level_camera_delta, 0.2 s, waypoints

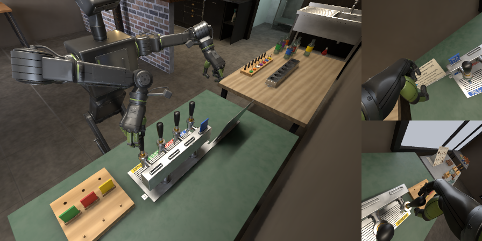R -139 524 448, 0 100 1, -27 1 -96, 35, tips 15 21 124, 24 72 126, 6 72 125, -10 40 64, -22 39 58. L 164 452 764, -1 100 -1, -74 0 68, 17, tips 17 -24 106, 17 -70 108, 6 -43 74, -10 -40 66, -21 -40 59. Base. Camera 1590, 2 69 73, 100 -3 0

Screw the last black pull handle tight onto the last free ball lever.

R499499500500445499501t500500500i500500500m500500500r500500501l500500500 L498499500500500500501t500501500i499500499m500500500r500500500l500500500 B500500500
